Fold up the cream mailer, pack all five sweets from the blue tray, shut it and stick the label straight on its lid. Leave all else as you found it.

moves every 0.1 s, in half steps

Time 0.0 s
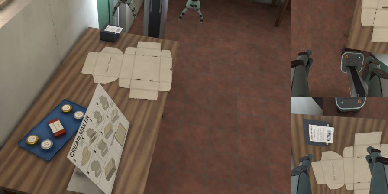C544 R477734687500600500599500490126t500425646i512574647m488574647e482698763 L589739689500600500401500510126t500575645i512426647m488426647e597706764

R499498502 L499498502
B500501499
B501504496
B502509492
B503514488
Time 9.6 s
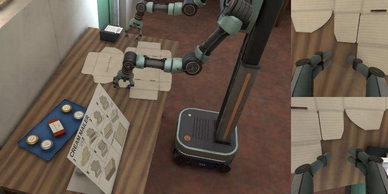C544 R490776682473595485404474511039t500471646i512528647m488528647e583708675 L481777556481596519598520497040t500529645i512473646m488473646e572716537

R502536501 L500534500
R504536500 L502534501
R509522500500502500500 L506522501
R534510500500504496500 L519510503500504500500
R564506500498506490500 L530504502500508500500
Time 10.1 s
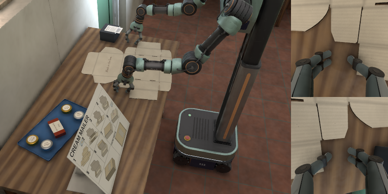C544 R492783683474595485404476512038t500473645i512528647m488528647e584708675 L482783556481596519598520496037t500527645i512473646m488473646e572716538

R586506500498510490500t500498500 L533502506500514500500
R595504500500514496500 L528502508500516500500t500504501
R591502498501516498500t500496501 L522502509500516500500
R578502498500514500500t500495501 L520502508500512500500t500505501
R550502499498508499500t500495501 L515502506500508500500
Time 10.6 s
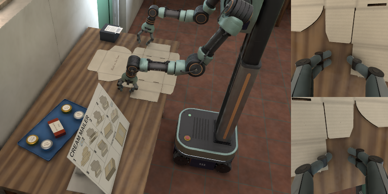C544 R513783682476596488405479523038t500473645i512528647m488528647e605721673 L487783558483596521597520484037t500527645i512473646m488473646e576718538

R525502500t500495501 Lt500506501
R506486501t500494501 L504486502t500506502
R500460500 L500462500
R500456500t500498500 L500456500t500502501
R502474501t500502500 L503474499t500498499
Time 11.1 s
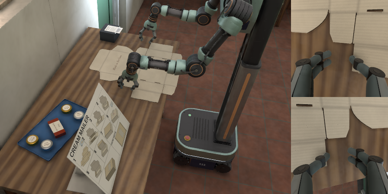C544 R515778682476596488405480524043t500468646i512528647m488528647e608722674 L488778558484596521596520482043t500532646i512473646m488472646e577719537

Rt500503500 Lt500497499
hold
L500498500
Lt500499500
hold
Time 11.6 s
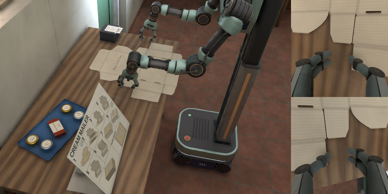C544 R515777682476596487405480524040t500471646i512528647m488528647e607722674 L488777558484596521596520482040t500530646i512473646m488473646e577719537

R502498501 L503494499
hold
hold
R509498500501498503500 L509498496502502501500
R543490504495488518500 L539486473511512513500
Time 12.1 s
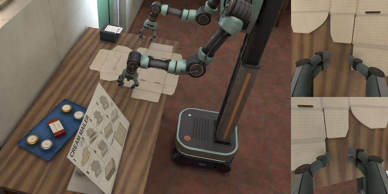C544 R516777683476596488405479524040t500471646i512528647m488528647e608722674 L488777558484596522596520482040t500529646i512473646m488472646e577719536

R581480509487474534500 L575474447525524525500
R610474506483468545500 L600470435532530533500
R617474501483466550500 L608472437535530537500
R609482494481470549500 L601480449534526534500
R595492491481474544500 L588488462531522532500
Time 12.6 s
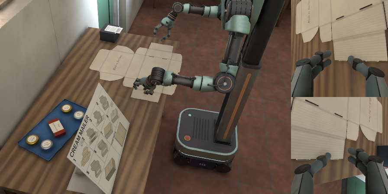C544 R540772683449579466415447505040t500471646i512528647m488528647e648721693 L511771545468580550581551471040t500529646i512472646m488472646e607714500

R585498488483478541500 L577496470529520531500
R579502487486482540500 L574500476527516530500
R573504486488486536500 L572504479525514529500
R565506484490490531500 L569508484524512528500
R557510482491492529500 L568514491524510528500
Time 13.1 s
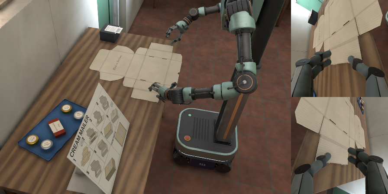C544 R560772679433554449437423501040t500471646i512528647m488528647e671708702 L530771539458556571560576475040t500529646i512472646m488472646e623699485

R551512480493494530500 L570520501523508533500
R553516476493494530500 L574528510525508538500
R556520471494494533500 L584540521525508547500
R554524465496496538500 L587548537527506552500
R546528459498498538500 L576554549520504551500
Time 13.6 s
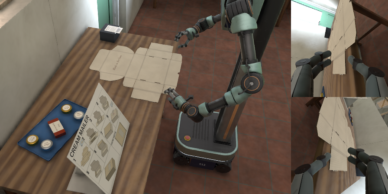C544 R573776672423530444461408503040t500471646i512528647m488528647e678708692 L550779543449522583527596491040t500529646i512472646m488472646e634709498

R541532456499500536500 L563556556515502549500
R537538452501500537500 L547548556511500540500
R530546443506502539500 L515526549505500521500
R523552435508504540500 L488508539501502507500
R500536444506504528500 L477500535
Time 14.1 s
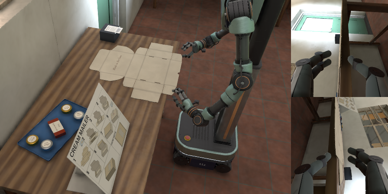C544 R582787658416503446495400501040t500471646i512528647m488528647e672718674 L559788556446499584499600500040t500529646i512472646m488472646e630720516

R476514460 L477500535
R460502472 L482498526
R462500478
R474500484
hold
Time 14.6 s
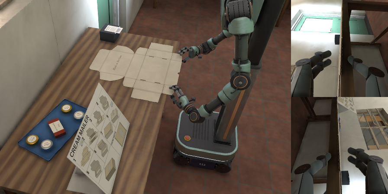C544 R575788650415500447500400500040t500471646i512528647m488528647e665722668 L555788561446500584500600500040t500529646i512472646m488472646e629721518

R500498500
L502500501
Rt500504500i500496500m500496500 Lt500497500i500503500m500503500
Rt500506500i500495500m500495500 Lt500495500i500505500m500505500
Ri500495500m500495500 Lt500495500
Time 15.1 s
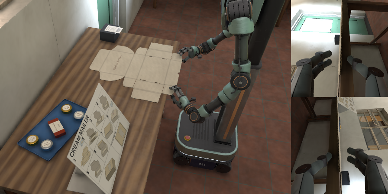C544 R575788650416500446500400500034t500474646i512525647m488525647e665722668 L555788561446500584500600500035t500527646i512475646m488475646e629722519

Rt500506500i500495500m500495500 Lt500495500i500504500m500504500
Rt500506500i500495500m500495500 Lt500495500i500504500m500504500
Rt500506500i500495500m500495500 Lt500495500i500504500m500504500
Rt500506500i500495500m500495500 Lt500495500i500504500m500504500
Rt500506500i500495500m500495500 Lt500495500i500504500m500504500
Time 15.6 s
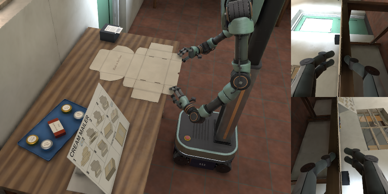C544 R575788650416500446500400500018t500483646i512518647m488518647e665722668 L555788561446500584500600500021t500519646i512481646m488481646e629722519

Rt500506500i500495500m500495500 Lt500495500i500504500m500504500
Rt500506500i500495500m500495500 Lt500495500i500504500m500504500
Rt500506500i500495500m500495500 Lt500495500i500504500m500504500
Rt500506500i500495500m500495500 Lt500495500i500504500m500504500
Rt500505500i500495500m500495500 Lt500495500i500504500m500504500
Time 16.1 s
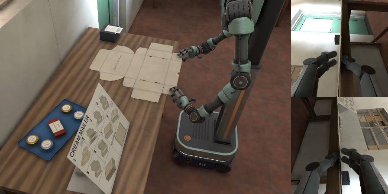C544 R575788650416500446500400500003t500491646i512511647m488511647e665722668 L555788561446500584500600500008t500512646i512486646m488486646e629722519

Ri500495500m500495500 Lt500495500i500504500m500504500
Rt500502499i500499499m500499499 Lt500495500i500504500m500504500
Rt500511494i500493496m500493496 Lt500499500i500505500m500505500
Rt500520489i500486493m500486493 Li500505500m500501500
Rt500526484i500480490m500480490 Lt500494498i500502499m500503499
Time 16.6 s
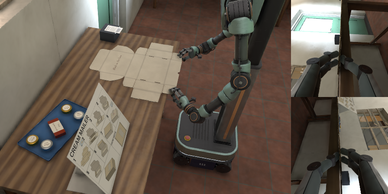C544 R575788650416500446500400500000t500494645i512509646m488509646e665722668 L555788561446500584500600500001t500509646i512491647m488491647e629722519

Lt500483492i500508496m500509496
Rm500480490 Lt500475486i500515492m500516492
Rt500524485 Lt500474484i500519490m500519490
Li500520490m500520490
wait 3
R503492504497500485500 L502492501497500485500
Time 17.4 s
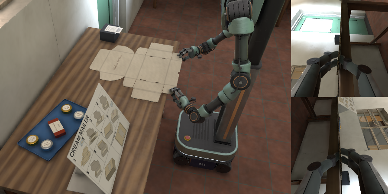C544 R575788650416500446500400500000t500495645i512509646m488509646e665722668 L555788561446500584500600500000t500505645i512492646m488491646e629722519

R502482505493500469500 L502486505493500467500
R502472510491498457500 L502476510490500454500
R500470513489500449500 L498470512489500449500
R494470515489500449500 L494470515489500449500
R490472515489502449500 L490472515489500449500
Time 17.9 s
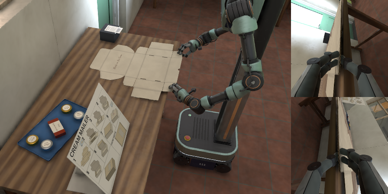C544 R575783652421527445463407507000t500494645i512507646m488509646e679714672 L555783564452527583537592491000t500506645i512493646m488491646e641714509

R487476516488502451500 L487476516489500451500
R487476516488500451500 L484476517489500451500
R484478517488500451500i500484492 L484476517489500451500i500517491m500521490
R483480516488500451500 L482480518490500450500
R483482516488500451500 L482482518490500450500
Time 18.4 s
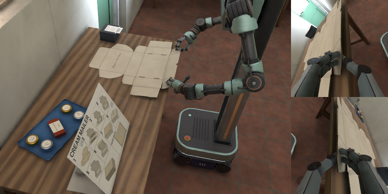C544 R571777656438552441428432515000t500494646i512506645m488510646e678712683 L552777568469552580572568484000t500507646i512494645m488490646e639711504

R477482517487500443500 L476484519489500444500
R469482520484500431500 L471484521486500432500i500515493
R463486523484502424500 L461486522483500421500
R457490522481502416500 L456492520481500416500
R454496519481500416500 L453498516481500416500
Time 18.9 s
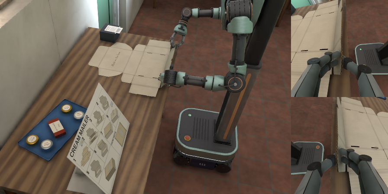C544 R564774661476570433403488522000t500493646i512506645m488510646e656720691 L544774572506570571597513479000t500507646i512494645m488490646e617721514

R457502513483500421500 L458502512482500418500
R463506510485500426500 L462506507483502425500
R469510507486500436500 L470512505485502433500
R474516507488500442500 L476518503486500441500
R479520505490500450500i500486493 L483524502489500449500
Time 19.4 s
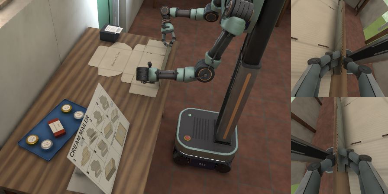C544 R555774663518562423414548519000t500493646i512506645m488509646e619722687 L535774575548562562586453481000t500507646i512495645m488491646e584721532

R487522502491500457500 L490524502489500456500i500516492m500520491
R500520500496500473500 L501522498492500473500
R515512497502500501500t500526484i500484492 L518514496497500501500
R528506494508500524500 L531506492504500522500
R536498492508500536500 L539498491507500533500
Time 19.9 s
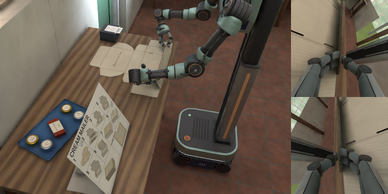C544 R553776664525558422420558517000t500494645i512506645m488508646e612721686 L533776575555558561580443483000t500507646i512494645m488492646e578719535

R531492493509502539500 L531492492509502539500
R525492495509502543500 L529494493510502541500
R528494494511500556500 L531496492513500552500
R538494493513500566500 L541496490516500565500
R546496490515500574500 L549498488516502572500
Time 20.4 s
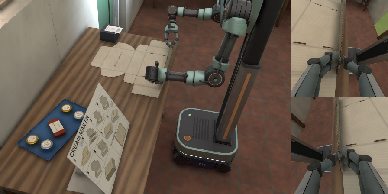C544 R560774662496570429404517521000t500494645i512507645m488509646e640723689 L540774574526570566597484479000t500507646i512494646m488492646e603724523

R551502489517500584500i500482491 L554504488520502583500i500518490
R551506489517500584500 L551508489521502581500
R533504493511500556500 L536506492514500555500
R513500498506500523500
hold
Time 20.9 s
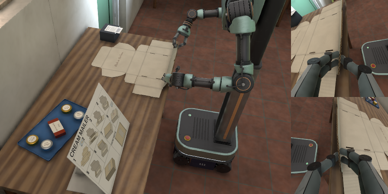C544 R568774660460566437409463519000t500494645i512507646m488509646e668715691 L549774572489566575591537480000t500507646i512494646m488492646e629717508

R497502501499502502500 L497502501500500500500
hold
hold
hold
hold
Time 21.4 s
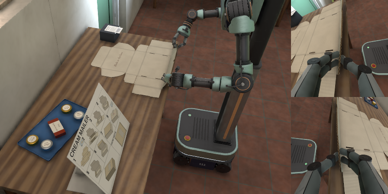C544 R568775661459566437409463520000t500494645i512507646m488509646e668715691 L548775572489566575591537480000t500507646i512494645m488492646e629717508

hold
L502502501
hold
hold
hold
